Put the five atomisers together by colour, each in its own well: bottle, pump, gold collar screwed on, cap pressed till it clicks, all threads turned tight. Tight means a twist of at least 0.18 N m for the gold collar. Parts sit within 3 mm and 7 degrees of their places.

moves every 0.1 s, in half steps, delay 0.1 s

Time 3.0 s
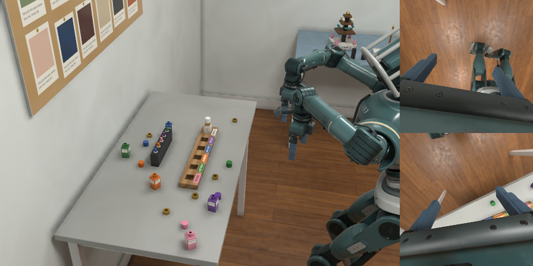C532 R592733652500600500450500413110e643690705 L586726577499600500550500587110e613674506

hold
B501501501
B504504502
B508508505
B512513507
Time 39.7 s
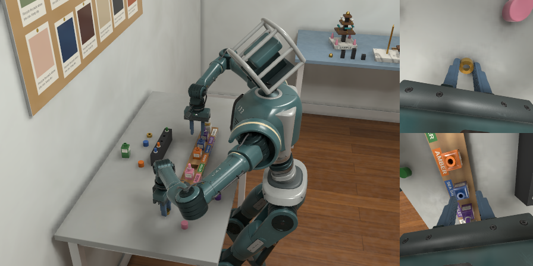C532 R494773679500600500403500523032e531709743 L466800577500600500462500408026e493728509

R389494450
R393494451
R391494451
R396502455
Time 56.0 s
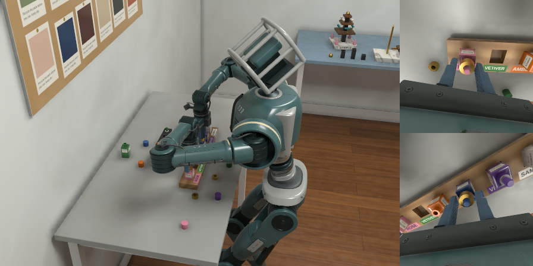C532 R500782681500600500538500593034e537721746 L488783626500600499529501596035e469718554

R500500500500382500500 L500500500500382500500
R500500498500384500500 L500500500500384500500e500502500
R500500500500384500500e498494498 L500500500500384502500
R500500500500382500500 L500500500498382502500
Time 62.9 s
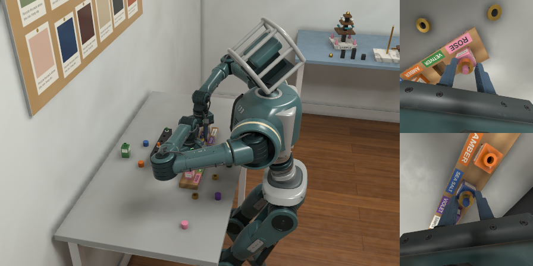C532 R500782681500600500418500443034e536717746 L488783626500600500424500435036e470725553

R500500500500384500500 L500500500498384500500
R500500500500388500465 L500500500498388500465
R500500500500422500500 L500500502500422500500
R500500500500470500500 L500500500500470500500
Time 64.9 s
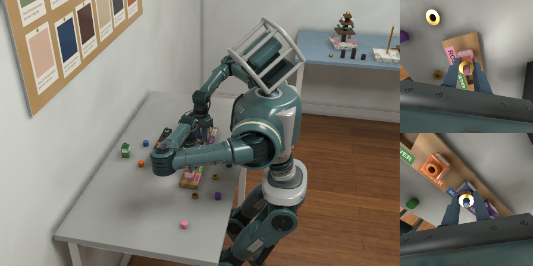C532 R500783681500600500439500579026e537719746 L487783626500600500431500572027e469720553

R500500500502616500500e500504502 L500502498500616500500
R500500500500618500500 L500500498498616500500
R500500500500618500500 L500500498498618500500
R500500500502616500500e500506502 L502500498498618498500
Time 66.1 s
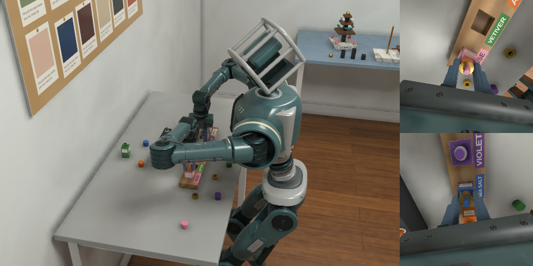C532 R500783681500600500599500489026e537723746 L488783626500600501600500498027e469714554

hold
L500500500
R500498500500500498510 L500500500498500500510
R500498500500500498508 L500500500498500500508
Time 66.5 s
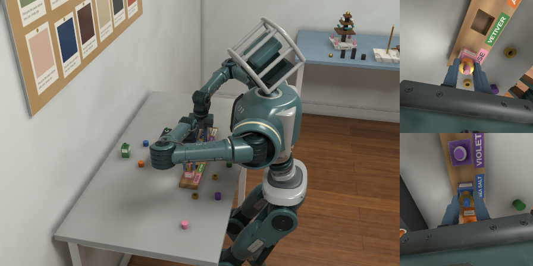C532 R500783681500600500599500488026e537723746 L488783626500600501600500498027e469715554

hold
hold
R500500500500498500500 L500500500500498500500
R500500500500460500500 L500500500500460502500
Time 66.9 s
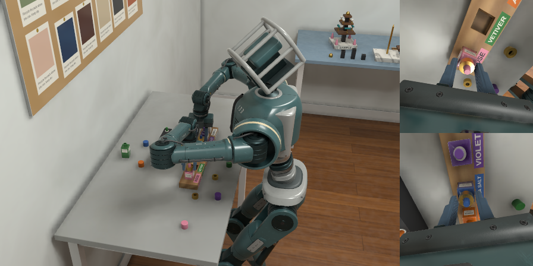C532 R500783681500600500599500488034e537723746 L488783626500600500600500498035e469714555

R500500500500414500500 L500500500500412502500
R500500500500388500500 L500500500500388500500
R500500500498384500500e498490498 L500500500500384500500
R500500500498384500500 L500500500500384500500
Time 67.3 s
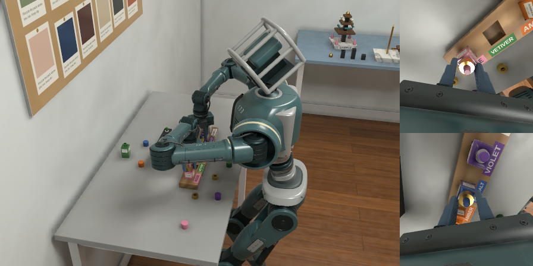C532 R500783681500600500591499542034e537722746 L488783626500600500586500550035e469716554

R500500500500384502500 L500500500500384500500
R500500500500382500500 L500500500500382500500
R500500500500384500500e498490500 L500500500498384500500
R500502500498382500500 L500500500498382500500
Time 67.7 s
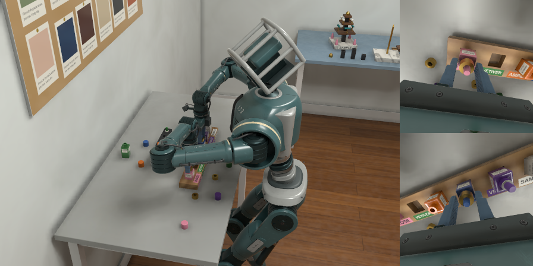C532 R500783681500600500526500597034e537721746 L488783626500600500516500599035e469718554

R500500500498382500500 L500500500500384500500
R500500500500382500500e498494498 L500500500500384502500
R500500500500384500500 L500500500498382502500
R500500500500384500500 L500500502500382500500
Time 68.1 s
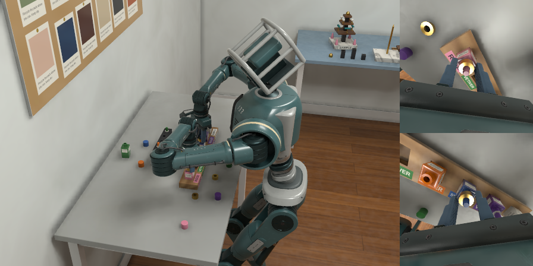C532 R500783681500600500441500581034e537719746 L488783626500600500433500575035e469721553

R500500500498384500500e498490500 L500500500500384500500e502508498
R500500500498382500500 L500500498500382500500
R500500500500382500500 L500500500500382500500
R500500500500382500500 L500500502498382500500
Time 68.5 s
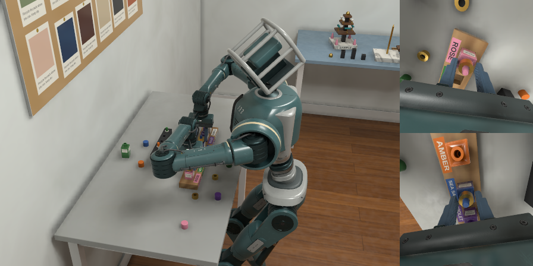C532 R500783681500600500400500505034e537718746 L488783626500600500400500495035e469723553

R500500500500382500500e498488500 L500500500498384500500
R500500500500382500500 L500500500500384502500
R500500500500382500500 L500500500500386502500
R500500500500382500500 L500500500500422500500
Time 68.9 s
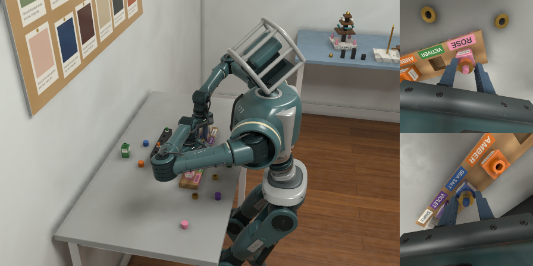C532 R500783681500600500433500426034e536716746 L488783626500600500441500420035e470726553

R500500500500386500465 L500500500500468500465
R500500500500424498500
R500500500500470500500
hold
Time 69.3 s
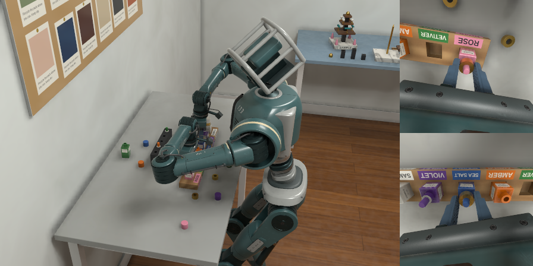C532 R500783681500600500504500400027e536716746 L488783626500600501472501404027e470728552

R500500500500502500500 L500500500500504500500
R500500500500538500500e500498500 L500500500500536500500
R500500500500584500500 L500500500500580500500
R500500500500606500500 L500500500500602500500
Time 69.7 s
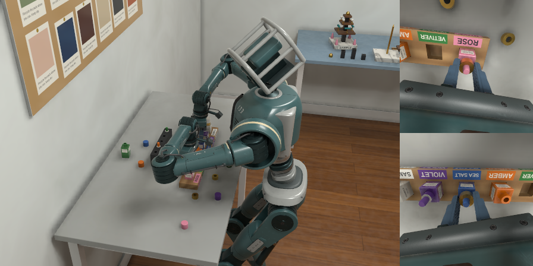C532 R500783681500600500495500400026e536716746 L488783626500600501461501408026e470727552

R500500500500610500500e500504498 L500500500500608500500
R500500500500612500500 L500502500500608498500e497482505
R500500500502614500500 L500502498500608498500
R500500500502612500500 L500502498500608500500
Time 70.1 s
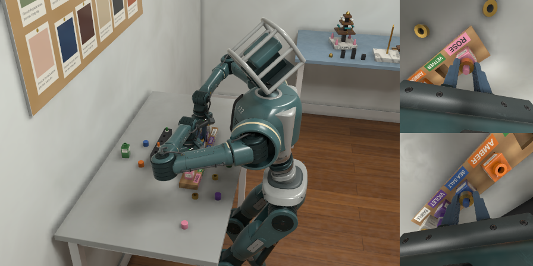C532 R500783681500600499423500436026e536717746 L487783626500600500407500464026e470724553

R500500500502612500500 L502502498500610500500
R500500502500612500500e502502500 L500502498498610500500
R500500502500610500500 L500502498498608500500
R500500500502612500500 L500502498500608500500
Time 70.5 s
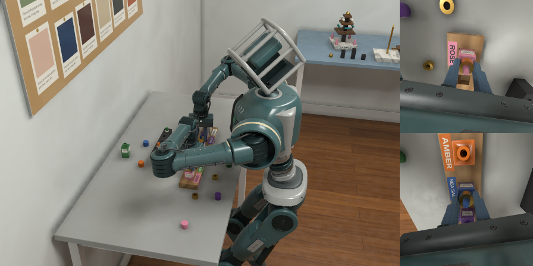C532 R500783681500600500401500515026e536718746 L488783626500600500410500543026e469722553

R500500500502614498500 L500500498500608498500
R500500500500612498500e500500500 L500500498498608498500e498486500
R502500500500612500500 L500502498498610500500
R502500500502614500500 L500500498500610500500
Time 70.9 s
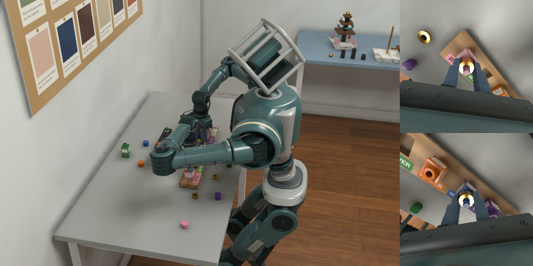C532 R500783681500600500446500584026e537719746 L488783626500600500470500595026e469720554

R500500500502614498500 L500500498500610500500
R500500500500610498500 L500500498498608500500
R502498500500612500500e500500498 L500500498498608500500
R502498500502606500500 L500500498500602500500e499484506
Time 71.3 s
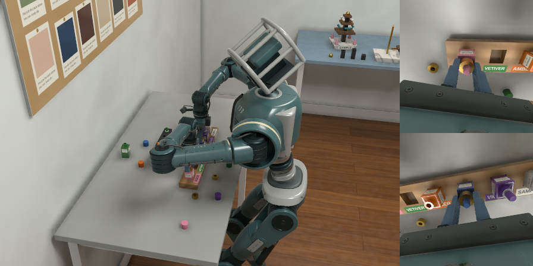C532 R500783681500600500528500596026e537721746 L488784626500600501550500586026e469718554

R500498500502596500500 L498500498500592500500
R498500500500586500500 L498500498498582500500
R500500500500574500500 L498500498500574500500
R500500500500562500500e500496498 L500500500500562502500
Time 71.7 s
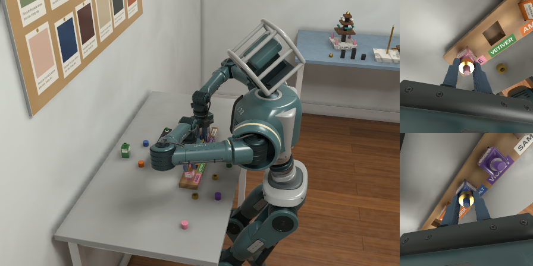C532 R500783681500600500584500554027e537722746 L488784626500600500594500535028e469716554

R500500500500550500500 L500500500500550502500
R500500500500532500500 L498500500500532500500
hold
hold
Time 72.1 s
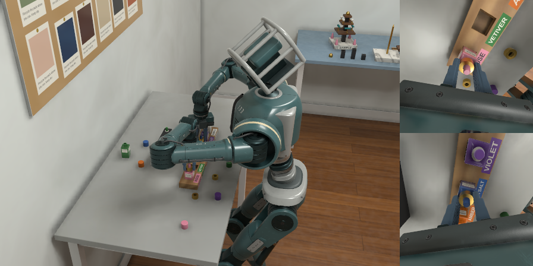C532 R500783681500600500598500521026e537722746 L488784626500600500600500499027e469715554

R500500500500504500510 L500500500500500500510
R500500500500502500509 L500500500500500500508
hold
hold
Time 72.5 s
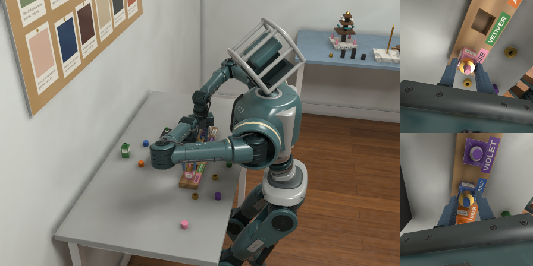C532 R500783681500600500598500519035e537722746 L488784626500600500600500498036e469715554

R500498500500500500513
R500474500
R498444500
R480432500502492500500 L500500500
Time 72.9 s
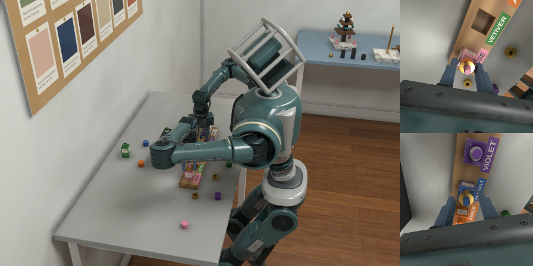C532 R500781681500600500598500519048e537721746 L488784626500600500600500498035e469715554

R455438496506480501500
R421466492509466502500
R391494492511454504500
R378508492511450506500e431496448
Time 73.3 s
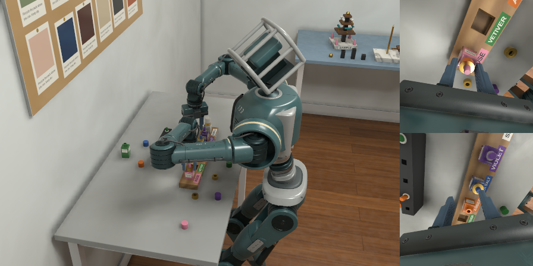C532 R490769680498600503594500533048e530716743 L488784626500600500600500498035e469715554

R374510491512448508500e437490449
R376508489512446510500
R374506489510446512500
R374506489508448513500
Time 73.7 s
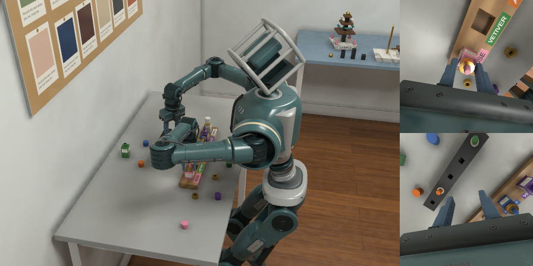C532 R463770679491599510574499567048e515715731 L488784626500600500600500498035e469715554

R373508487507446513500
R373508487507446513500
R371508488505446515500
R381516486503450516500
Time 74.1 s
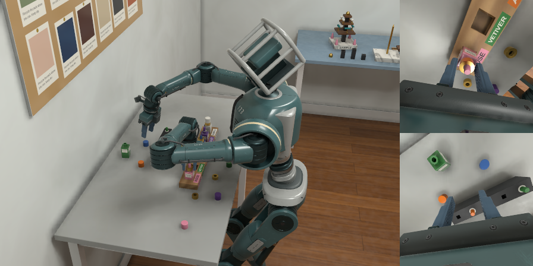C532 R436771677479597510542499591048e505716718 L488784626500600500600500498035e469715554

R392526488503456516500
R425532492502468512500
R465532496501484506500
R490522500
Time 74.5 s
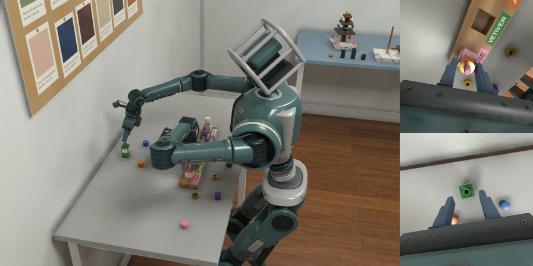C532 R414776674469595504511500599048e499720704 L488784626500600500600500498035e469715554

hold
R498502500
hold
R500502500
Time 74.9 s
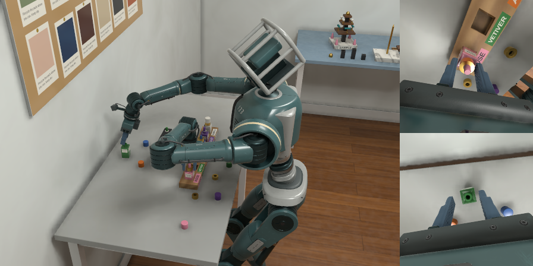C532 R412778674468595503510500600048e498721703 L488784626500600500600500498035e469715554

R500518502
R501538504500502500500
R502550502
R500548500
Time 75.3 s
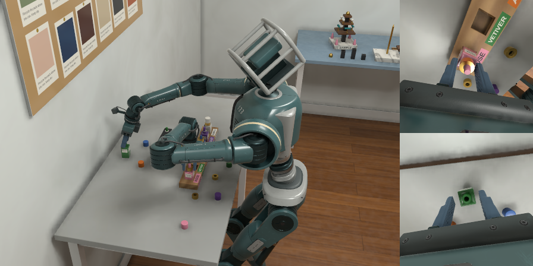C532 R413784675468595504510500599048e498723703 L488784626500600500600500498035e469715554

R500536500
R500516500500500500460
R500506500500500500460
R500502500500500500460
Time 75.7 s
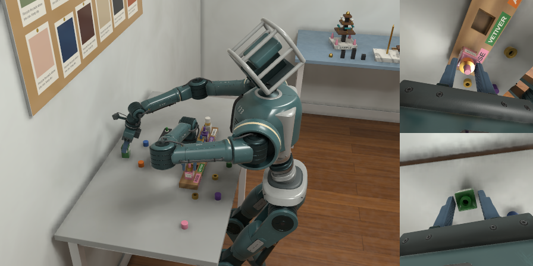C532 R413790675468595504510500599041e498727702 L488784626500600500600500498035e469715554

R500500500500500500463
hold
hold
R500498500 L500498500500500500506
R502484500 L500482500
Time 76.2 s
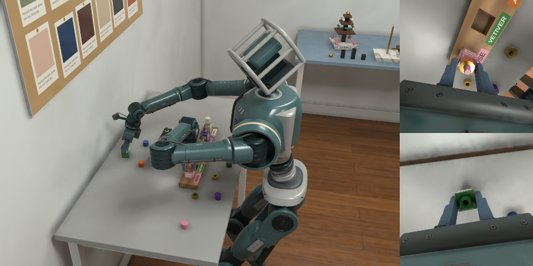C532 R413790675468595503510500599034e498727702 L488784626500600500600500498035e469715554

R504462499 L500462498
R521434494 L498454480498494500500
R544414484500502500500 L497456454494488501500
R572424474500504500500 L497478421490478500500
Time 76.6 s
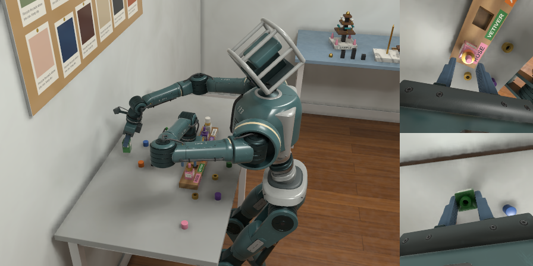C532 R416780674468595504511500599034e499723705 L487776623500600499600500501041e469711552

R595448466500504500500 L497506397485470497500
R611472461500504498500e526474550 L497520385483468497500
R614488458500506498500 L497522385483468497500
R616498458500506498500 L497522385483468495500e545504416
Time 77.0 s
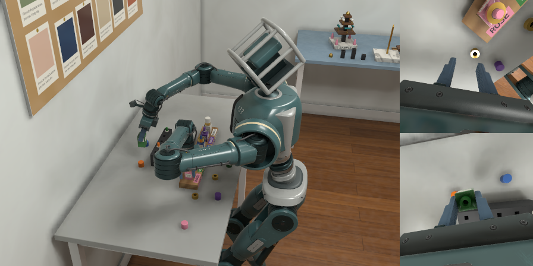C532 R437770665467594505514500599034e505715717 L486777600502599488597500523041e474710535

R618502457500504498500 L499522386484466493500e553502417
R620504457500504498500 L497520385484466493500
R618506457500506498500 L497522387484468493500
R616506458500506498500 L499530398486472492500
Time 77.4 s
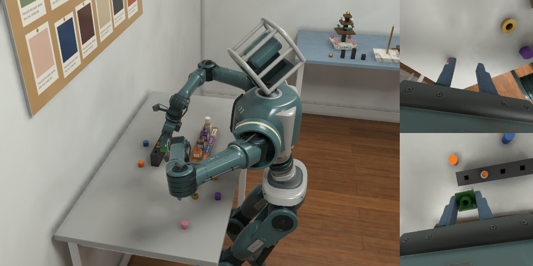C532 R463770656467594506517500598034e508714722 L485781574512597479588500548041e486711515

R616508458500504498500 L500538413489474494500
R607524462500504498500 L499538439491482496500
R591546466500504498500e481528465 L499530474
R559548479e486526470 L499518494
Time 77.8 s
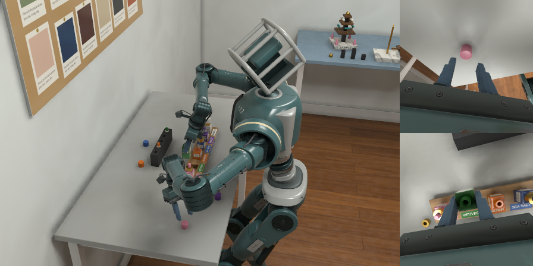C532 R486774647468594507521500598034e506717719 L485789558520595474579500561041e497715504

R527538491
R507522497500500500500
hold
hold
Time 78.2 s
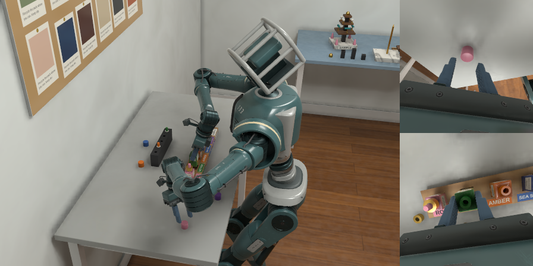C532 R492781645468594507521500598034e504722715 L485791557520595474579500561041e497715504

R500510500500502500500 L498524500
R498522500 L498544500
R498530500 L500536500
R500528498 L500516500500498500500
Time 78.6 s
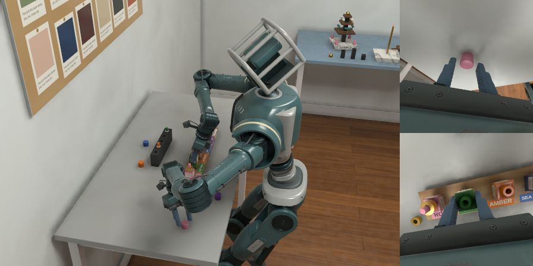C532 R491784645468594507522500597034e504723715 L484797557520595474579500561041e496717505

R500526500
R500520500
hold
R500502500
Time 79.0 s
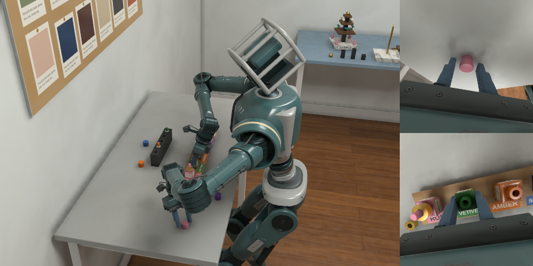C532 R491789645468594507522500597034e504727714 L484798557520595474579500562041e496718505

hold
hold
R500500500
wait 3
R500500500500500500510 L500500500500500500460
hold
hold
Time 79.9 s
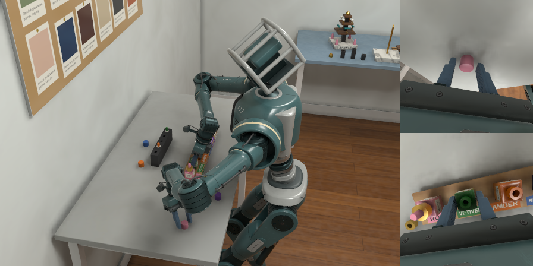C532 R491789644468594507522500597043e504727714 L484798557520595474579500562036e496718505

hold
hold
hold
R500488500 L500492502
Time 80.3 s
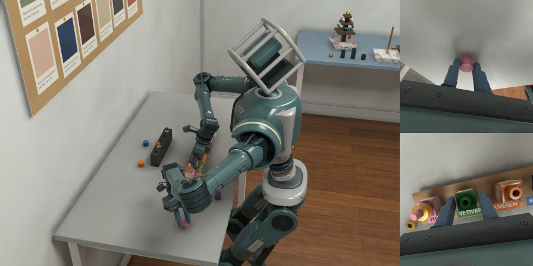C532 R491789644468594507522500597044e504727714 L484798557520595474579500562026e496718505

R500456500 L499472506
R496432503 L501454524
R489426506500500498500 L504444562
R473440517499500492482 L502442597
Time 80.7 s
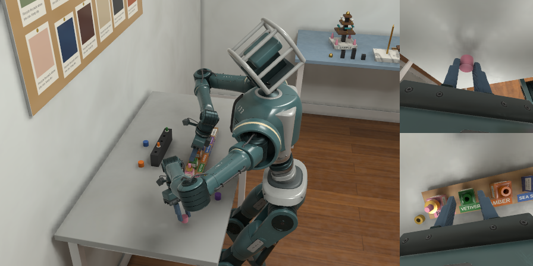C532 R491779645468594507522500597044e504722715 L485790562520595474579500562026e495716506

R442468537497500486500 L503448615
R418490552496500480500 L504454619
R411496556496500480500 L504456619500500500500e433476610
R409494556496500480500 L503456624e443472617
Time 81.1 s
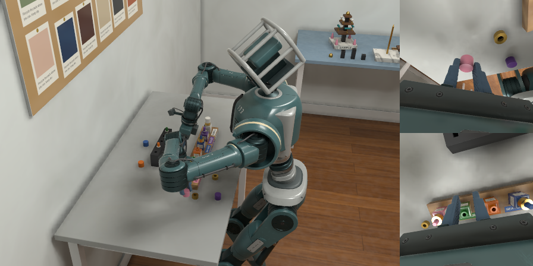C532 R477772654480598505522500597026e508717722 L486779587520595474579500562026e479713524

R411494556496500480500 L503458622e457476616
R411498556496500480500 L505460621
R420510550497500482500 L504468617
R438524538497500486500 L504486599
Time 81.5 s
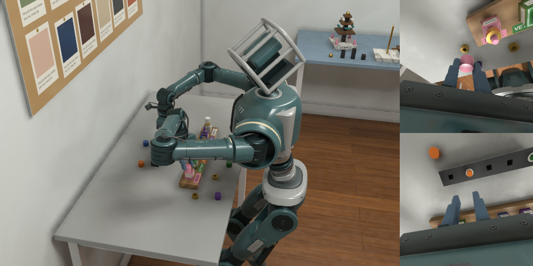C532 R458771666495600502523500597026e509717723 L487770614520595474579500562026e470708551

R465528521 L503510560
R489522506500500500500 L500522522
R498510500 L499514504
R500504500500500500500
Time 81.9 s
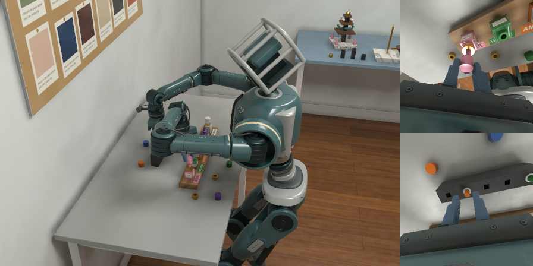C532 R451776671500600500523500597026e507719721 L488771626520595474579500562026e468709566

hold
hold
R502520500 L500510500
R504540501 L500522502
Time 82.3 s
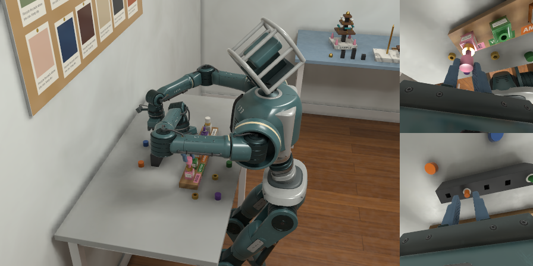C532 R451777671500600500522500597026e507720720 L488771626520595475579500562026e468710566

R504534501 L500528502
R500516500 L500528500
R500504500 L500524498
L500520500
